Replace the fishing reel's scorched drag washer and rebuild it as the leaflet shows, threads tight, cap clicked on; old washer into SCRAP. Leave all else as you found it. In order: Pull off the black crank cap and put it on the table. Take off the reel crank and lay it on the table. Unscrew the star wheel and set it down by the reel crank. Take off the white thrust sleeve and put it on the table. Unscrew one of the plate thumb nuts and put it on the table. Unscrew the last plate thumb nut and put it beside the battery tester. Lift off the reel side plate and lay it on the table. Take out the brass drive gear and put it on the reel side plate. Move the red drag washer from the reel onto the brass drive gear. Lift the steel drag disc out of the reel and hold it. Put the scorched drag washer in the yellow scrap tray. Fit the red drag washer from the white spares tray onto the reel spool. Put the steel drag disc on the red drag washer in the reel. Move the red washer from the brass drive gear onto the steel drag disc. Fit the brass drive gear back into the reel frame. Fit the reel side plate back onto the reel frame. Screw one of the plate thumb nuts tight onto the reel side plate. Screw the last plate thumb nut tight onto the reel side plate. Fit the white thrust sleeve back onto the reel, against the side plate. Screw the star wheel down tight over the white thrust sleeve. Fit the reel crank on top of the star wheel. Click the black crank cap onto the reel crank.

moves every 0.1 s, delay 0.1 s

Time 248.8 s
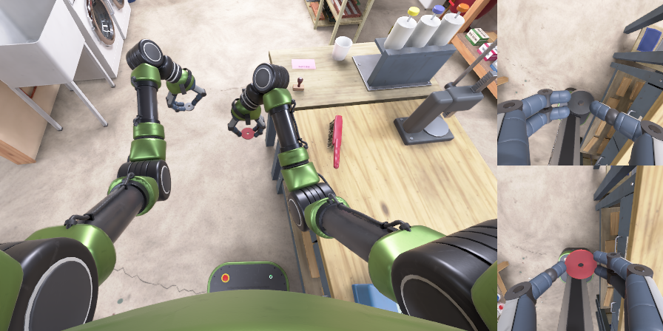C563 R501670371503600500599497515038t500472645i512527646m488527646e543643295 L448667397500600500594500534024t500521628i512480631m488479630e441633307

B478497485
B468495479
Rt500514497m500486496 B459493474
B451492469
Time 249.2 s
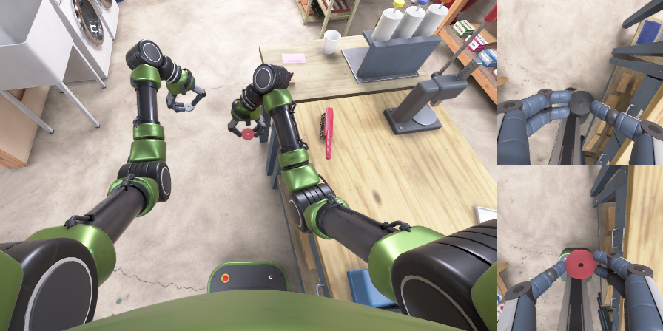C563 R501670369503600500599497515038t500472645i512527646m488527646e543643293 L448667395501600500594500534024t500521628i512480631m488479630e442633305

B444492464
B439492460
B435491457
B432491455
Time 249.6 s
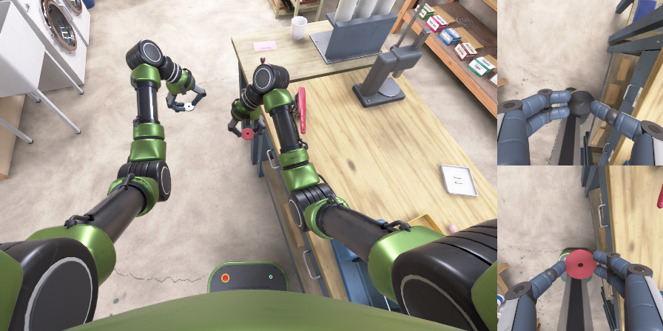C563 R501669370503600500599497515038t500472645i512526646m488527646e540643299 L448667396500600500594500534024t500521628i512480631m488479630e438633309

B430491455
B431491455
B433491456
B437491458
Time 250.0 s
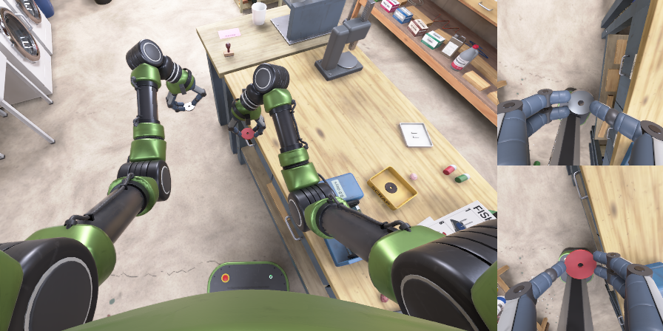C563 R501669371503600501599497515038t500472645i512526646m488527646e542643296 L448667397500600500594500534024t500521628i512480631m488479630e440633308

B441492462
B448492466
B455493470
B464494476
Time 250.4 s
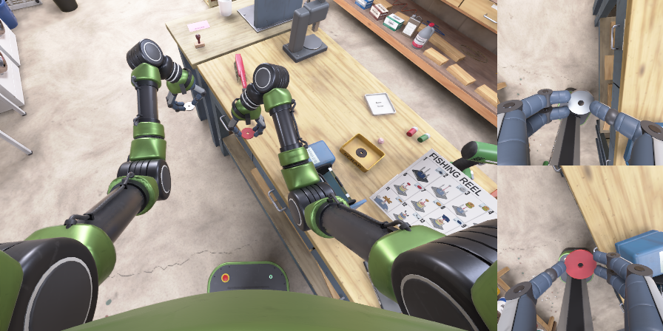C562 R501669372503600501599497515038t500472645i512526646m488527646e542643297 L448667398500600500594500534024t500521628i512480631m488479630e440633309

B472496482
B482497489
B492498494
B496497496
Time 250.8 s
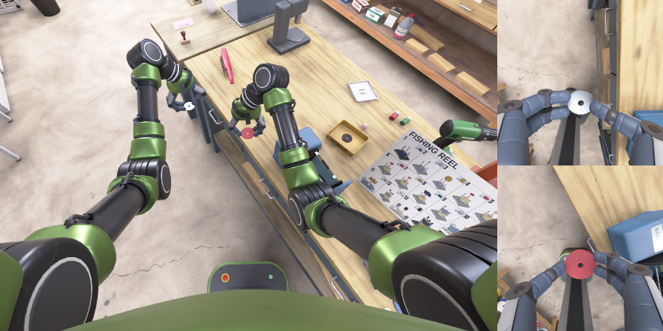C562 R501669372503600501599497515038t500472645i512526646m488527646e542642298 L448667398500600500594500534024t500521628i512480631m488479630e440633309

B492491492
B483484485
B476476478
B469470472
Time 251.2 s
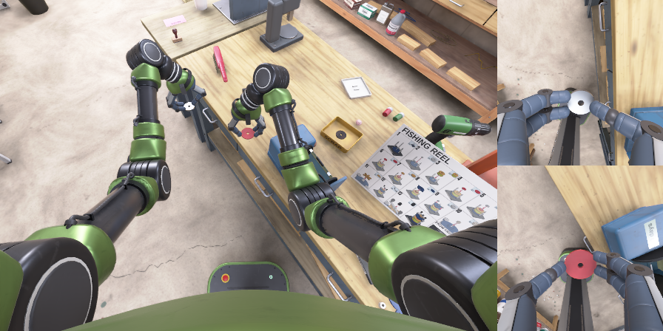C563 R503670369504600500599496515038t500472645i512526646m488527646e546643292 L449668395501600499594499534024t500521628i512480631m488479630e444633304

B462464467
B457460462
B454457458
B452455456
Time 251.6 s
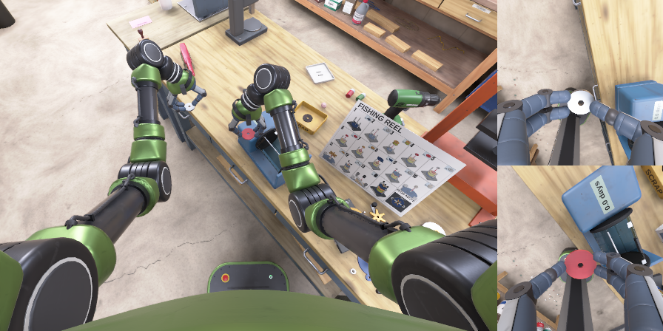C563 R501669370503600501599497515038t500472645i512526646m488527646e539643298 L448667396500600500594500534024t500521628i512480631m488479630e437633308

B450453455
B449453454
B450453454
B451455456
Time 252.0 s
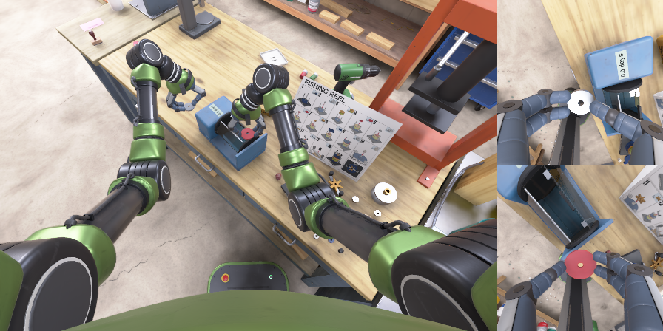C563 R501669370503600500599497515038t500472645i512526646m488527646e542643295 L448667397500600500594500534024t500521628i512480631m488479630e441633306

B454457459
B459461463
R497500500 Lm500506498 B464466467
B470471472
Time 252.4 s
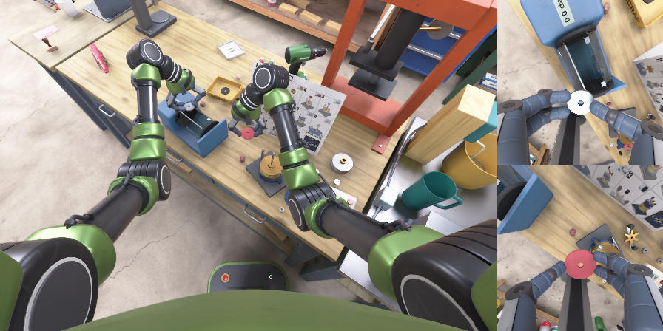C563 R500669371503600501599497515038t500472645i512526646m488527646e538643299 L447667397500600500594500534024t500521628i512480631m488479630e436633309

R496500501500500499500 B476477478
B484484485
B491491491
hold
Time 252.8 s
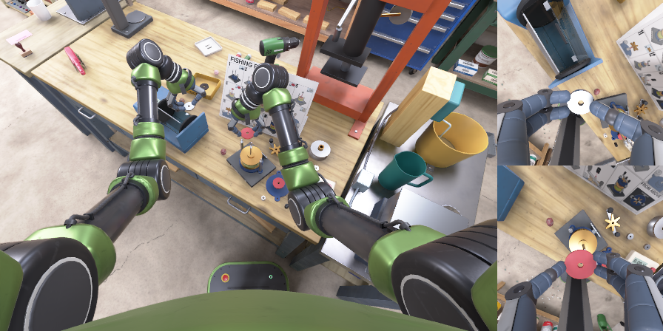C563 R500669372503600501599497515038t500472645i512526646m488527646e541642297 L447667398500600500594500534024t500521628i512480631m488479631e439633309

hold
hold
R500499498
hold
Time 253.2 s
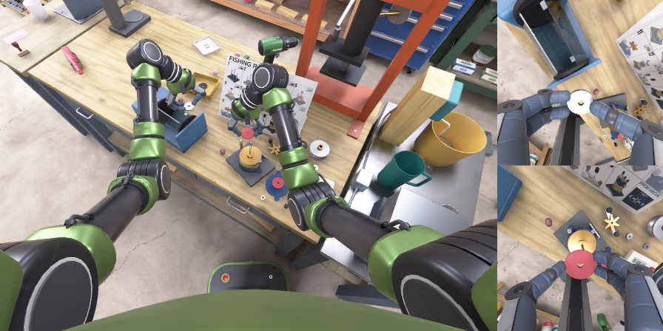C563 R501670371504600500599496515038t500472645i512526646m488527646e543642295 L448667397501600500594500534024t500521628i512480631m488479631e442633306

hold
hold
hold
hold
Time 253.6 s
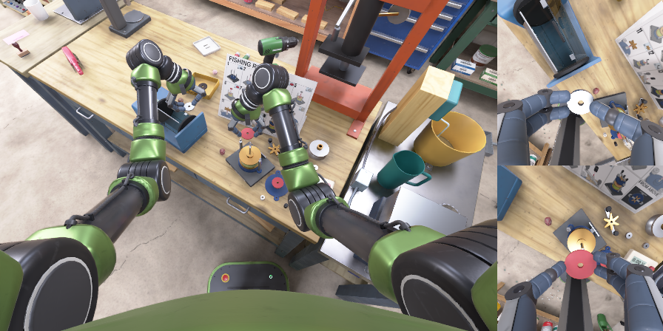C563 R501669371504600501599496515038t500472645i512526646m488527646e542643296 L448667397500600500594500534024t500521628i512480631m488479631e440633307

hold
hold
hold
hold
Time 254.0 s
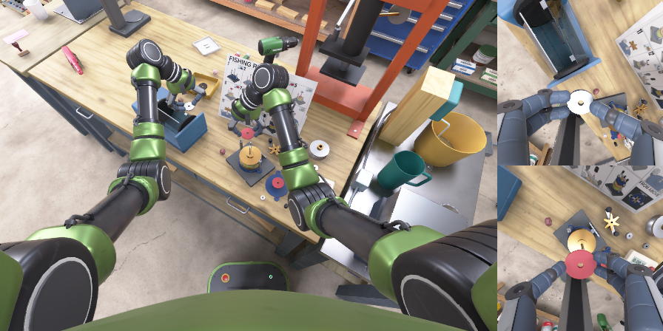C563 R501669371504600501599496515038t500472645i512526646m488527646e543643295 L448667397500600500594500534024t500521628i512480631m488479631e441633307

R505503496500500503500
R508508495499501506500
R509514495499502509500
R508518495499502510500
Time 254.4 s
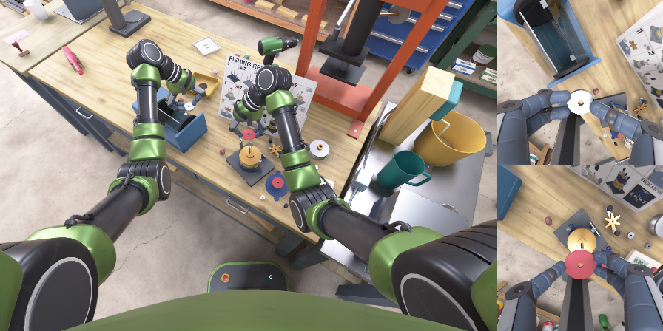C563 R502671370500600500599500514038t500472645i512526646m488527646e544643295 L448667397500600500594500534024t500521628i512480631m488479631e441633307

R506519496
R504517497
R502512498500500502500
hold
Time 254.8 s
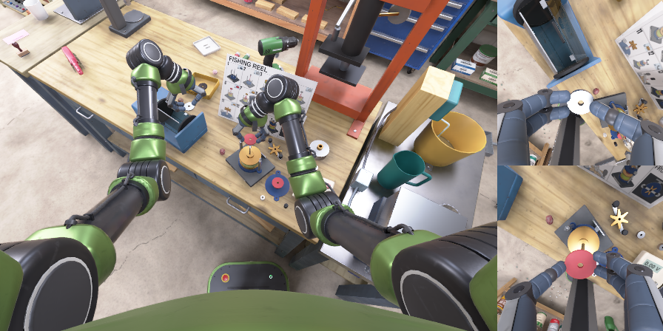C563 R503677369493600499599507513038t500472645i512526646m488527646e547646291 L448667397500600500594500534024t500521628i512480631m488479631e441633307

hold
hold
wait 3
R501499499
R502499499
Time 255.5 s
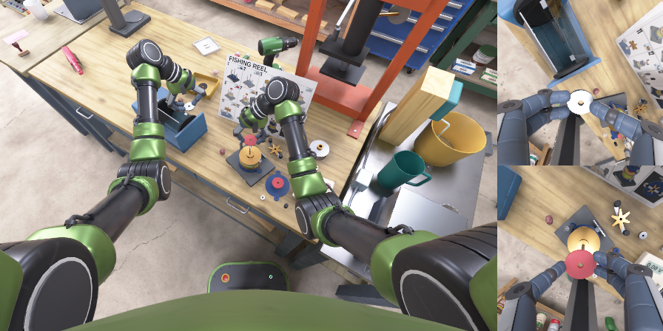C563 R504678369492600499599508513038t500472645i512526646m488527646e547646291 L448667397500600500594500534024t500521628i512480631m488479631e441633307

hold
hold
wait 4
R500504498
R499508498
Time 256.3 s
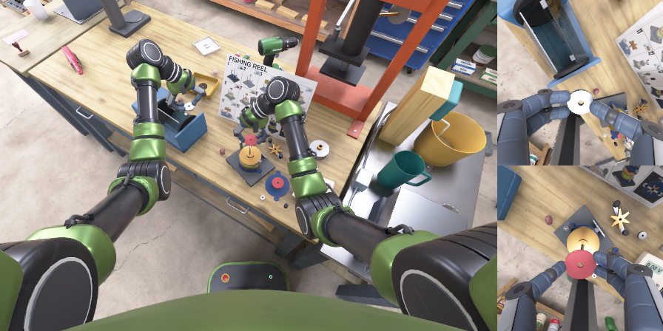C563 R504678369492600499599508513038t500472645i512526646m488527646e547646291 L448667397500600500594500534024t500521628i512480631m488479631e441633307

R499512498
R500514498
R501516498
R501517499
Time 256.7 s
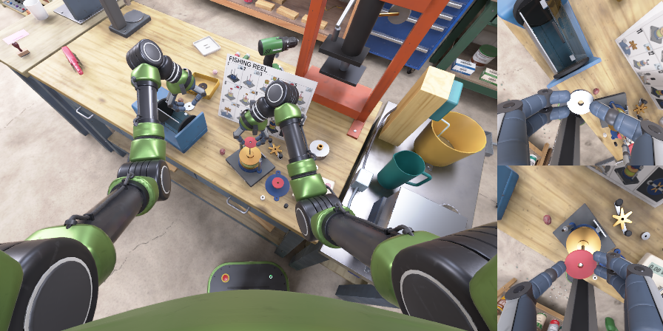C563 R504682369492600499599508513038t500472645i512526646m488527646e547646290 L448667397500600500594500534024t500521628i512480631m488479631e441633307

R501517499
R502516499
R502515499
R501516499500500499500
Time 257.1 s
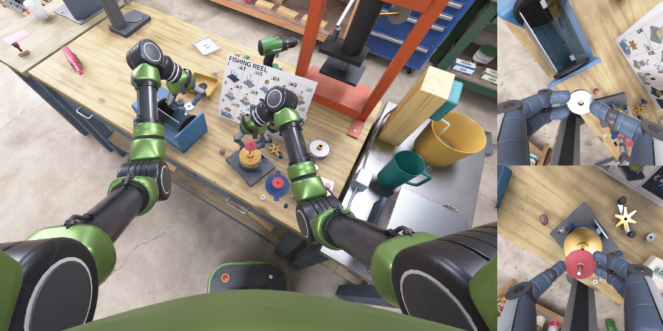C563 R504687369492600499599508513038t500471645i512526646m488527646e548647289 L448667397500600500594500534024t500521628i512480631m488479631e441633307

R500520499501500496500t500515496i500490498m500488497
R499525499501500492500
R499529498501500491500
R499529499501500491500
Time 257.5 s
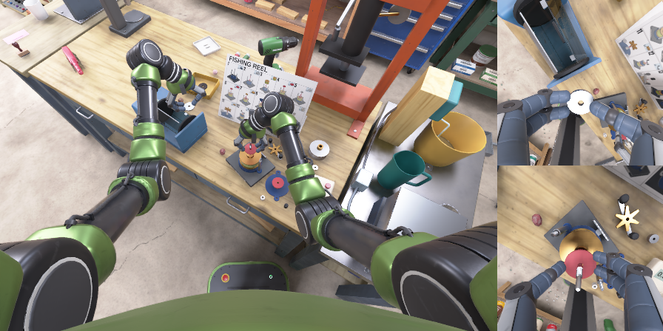C563 R504694369497600500599503513038t500471645i512526646m488527646e547647289 L448667397500600500594500534024t500521628i512480631m488479631e441633307

R499523499
R499515499
hold
hold
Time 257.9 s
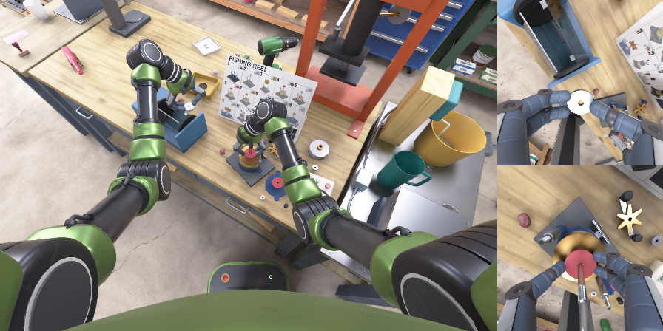C563 R504701369504600500599497513038t500471645i512526647m488527646e546647289 L448667397500600500594500534024t500521628i512480631m488479631e441633307

hold
hold
Rt500511497i500492498m500491498 L512500493
R501497499t500504499i500497499m500497499 L525502486501501499500
R501490499t500499500i500501500m500501500 L542504478501501498500
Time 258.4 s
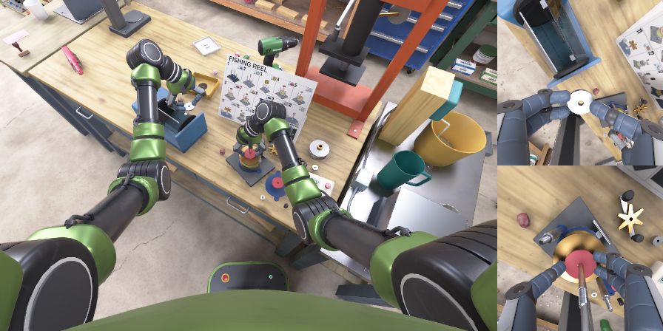C563 R504701369504600500599496513039t500471645i512527647m488527646e546647289 L449667396500600500594500534024t500521628i512480631m488479631e442634306

R502481497t500498500i500502500m500502500 L555506471501501497500
R506472492500501500500t500497500i500503500m500503500 L562507467501501496500
R513466483500503501500t500496500i500504500m500504500 L566507464501502496500
R524464470500505501500t500494500i500506500m500505500 L567507464501502496500
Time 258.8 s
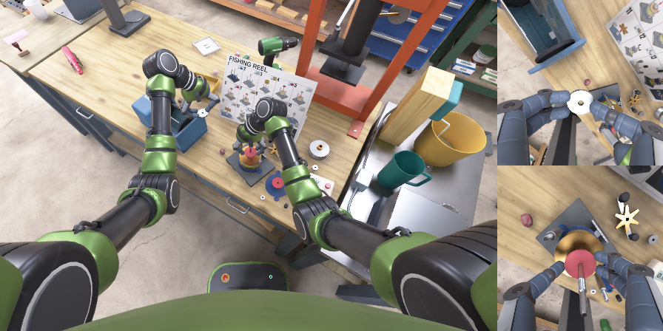C563 R504696368503600500599497513045t500468645i512529647m488530646e546648287 L465669388503600501594496533024t500521628i512480631m488479631e448641297

R534466458500507501500t500496500 L567507464501502496500
R541469449500508501500t500498500 L567509464501501496500
R544473445500508501500 L566510465501501496500
R543477446500508501500 L560511467501501497500
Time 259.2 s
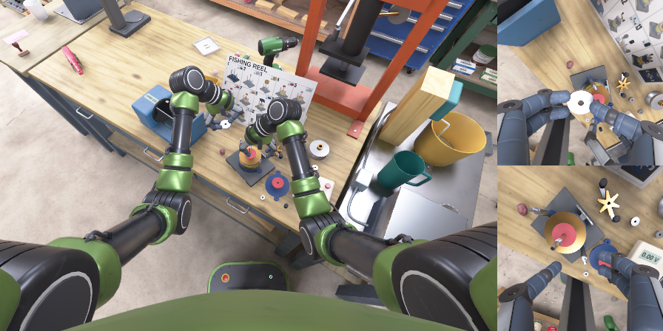C563 R514685356502600501600498505053t500464645i512534647m488534646e552653274 L486672378507600502595492531024t500521628i512480631m488479631e455646288

R539481450499507501500 L552513472501502497500
R531489460499506501500 L537516480
R523496470499505501500 L522518488
R513500482 L510514494
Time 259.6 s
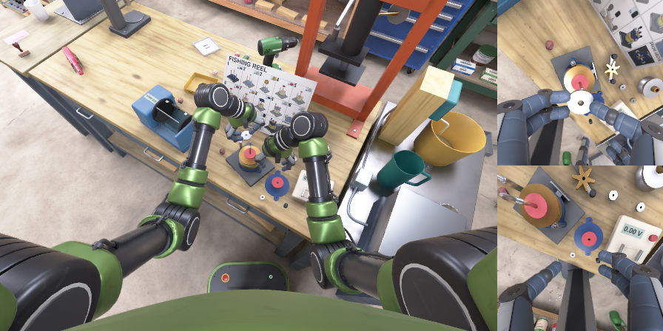C563 R526680342500600501600500498054t500464645i512535647m488534646e556656261 L502676371510599503595490530024t500521628i512480631m488479631e458648283

L503508497
hold
hold
hold
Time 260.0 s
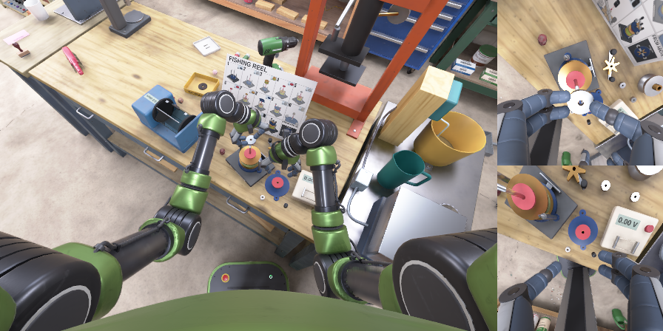C563 R528680339500600500600500496054t500464645i512535647m488534646e557656259 L504679370510599503595489530024t500521628i512480631m488479631e458648282

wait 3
L499499499
L498499499
hold
hold
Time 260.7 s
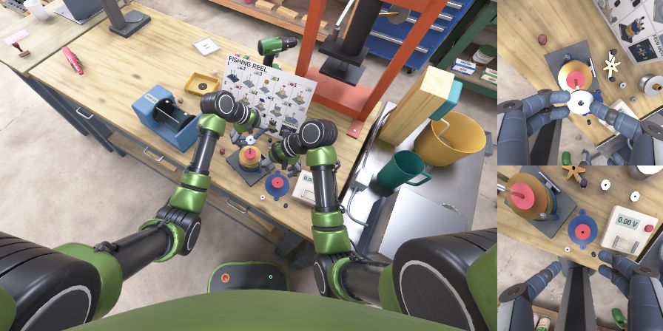C563 R528680339500600500600500496054t500464645i512535647m488534646e557656259 L503679370510599503595489530024t500521628i512480631m488479631e458649282

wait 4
L500503499
L499508500
L499512500
L499515499
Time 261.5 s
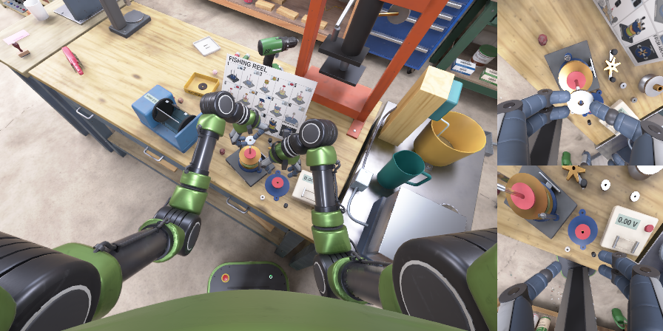C563 R528680339500600500600500496054t500464645i512535647m488534646e557656259 L503681370510599503595489530024t500521628i512480631m488479631e458649282

L500516499
L500517499
L499516499
L499516499501500499500
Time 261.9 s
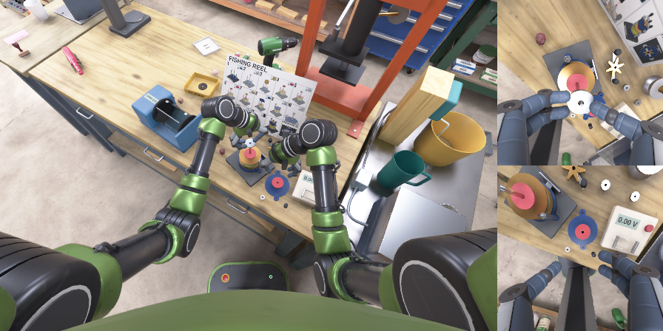C563 R528680339500600500600500496054t500464645i512535647m488534646e557656259 L503685370510599503595489530024t500521628i512480631m488479631e458649281

L499515498
L499516498500500500500
L500519499499500503500
L501523499498500506500
